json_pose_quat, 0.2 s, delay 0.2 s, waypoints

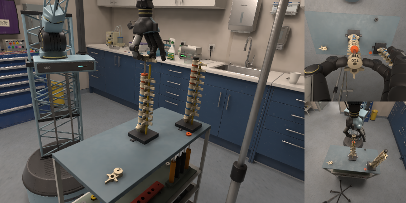R 707 312 399, 2 4 -100, -33 94 3, 34, tips 0 -30 158, 30 95 176, 0 27 160, -30 95 176. Camera 1521 -140 557, -79 49 -36, 50 86 6
{"arm": {"position": [0.707, 0.312, 0.399], "rotation": [0.013, -0.166, 0.986, 0.019], "gripper": 0.034, "thumb": [0.000, -0.030, 0.158], "index": [0.030, 0.095, 0.176], "middle": [0.000, 0.027, 0.160], "ring": [-0.030, 0.095, 0.176]}}

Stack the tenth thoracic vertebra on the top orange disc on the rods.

{"arm": {"position": [0.707, 0.312, 0.397], "rotation": [0.014, -0.164, 0.986, 0.020], "gripper": 0.020, "thumb": [0.000, -0.027, 0.156], "index": [0.030, 0.094, 0.176], "middle": [0.000, 0.020, 0.158]}}
